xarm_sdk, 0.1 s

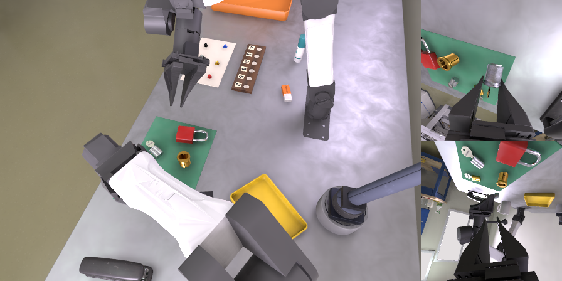R 415 -124 158, -9 85 -53, -86 -33 -38, 21. L 390 70 51, 13 -26 -96, 7 96 -26, 33. Camera 212 270 662, 16 -51 -84, -97 -24 -4
right.set_servo_cartesian([414.5, -124.1, 158.3, -143.9, 49.4, -39.8])
right.set_gripper_position(239)
left.set_servo_cartesian([390.5, 70.0, 50.7, -165.1, 8.4, 177.8])
left.set_gripper_position(371)

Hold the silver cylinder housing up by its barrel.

right.set_servo_cartesian([414.6, -124.1, 158.2, -143.9, 49.4, -39.9])
left.set_servo_cartesian([389.1, 74.1, 56.8, -162.5, 17.0, 170.2])
left.set_gripper_position(257)
